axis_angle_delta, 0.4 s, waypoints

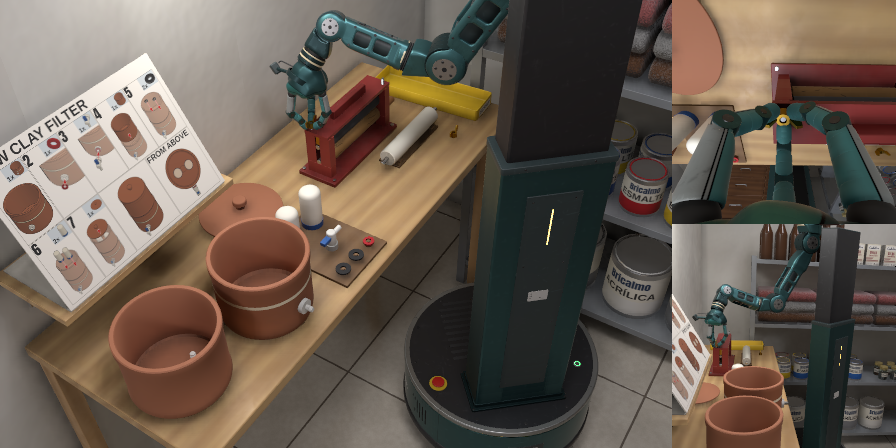R 226 454 935, 0 0 -100, 32 -95 0, 12, tips 0 -14 152, 11 6 153, -14 8 152. Base. Camera -1302 530 2021, 73 -6 -68, -13 -99 -6

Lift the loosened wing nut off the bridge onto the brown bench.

position: -0.1 0.0 1.3; gripper: 0.0; thumb: 0.0 0.8 -0.4; index: -1.2 -0.7 -0.7; middle: 1.2 -0.7 -0.6
base: 0.0 0.0 0.0
